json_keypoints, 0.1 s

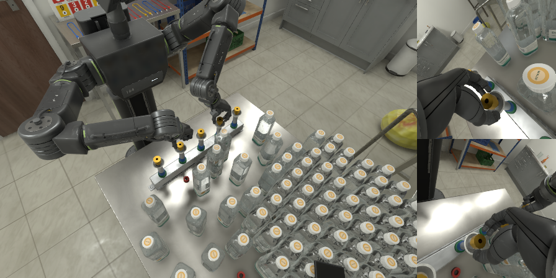R 447 -43 192, 6 -13 -99, -43 89 -14, 36, tips 13 15 105, 20 63 105, 5 63 105, -8 34 56, -18 33 50. L 449 157 171, -3 -13 -99, -20 -97 14, 36, tips 13 -14 105, 20 -63 105, 5 -64 105, -8 -33 56, -18 -33 50. Base. Camera 831 -242 823, -43 38 -82, 64 77 3
{"right": {"points": [439.5, -27.2, 310.3, 458.9, -67.7, 195.6, 435.1, -17.9, 187.6], "thumb": [12.6, 14.6, 104.7], "index": [19.5, 63.2, 105.2], "middle": [5.2, 62.9, 104.7], "ring": [-8.4, 34.0, 55.6], "little": [-17.7, 32.7, 50.1]}, "left": {"points": [453.0, 173.3, 290.1, 443.4, 129.9, 175.2, 454.9, 184.6, 167.4], "thumb": [13.0, -14.4, 104.5], "index": [20.0, -63.3, 105.0], "middle": [5.1, -63.6, 105.1], "ring": [-7.9, -33.5, 55.7], "little": [-17.6, -32.9, 49.7]}, "base": [0.0, 0.0, 0.000]}

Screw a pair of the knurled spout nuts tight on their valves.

{"right": {"points": [433.8, -29.8, 296.1, 469.6, -57.7, 181.6, 425.7, -24.2, 173.3], "thumb": [12.8, 14.4, 103.8], "index": [19.6, 63.9, 105.2], "ring": [-8.4, 34.1, 55.6], "little": [-17.5, 32.6, 50.1]}, "left": {"points": [453.5, 174.2, 290.1, 443.9, 130.6, 175.2, 455.3, 185.4, 167.3], "thumb": [13.1, -14.5, 104.5], "index": [19.9, -62.9, 104.9], "ring": [-8.0, -33.5, 55.8], "little": [-17.4, -32.3, 49.6]}, "base": [0.1, -0.1, 0.000]}
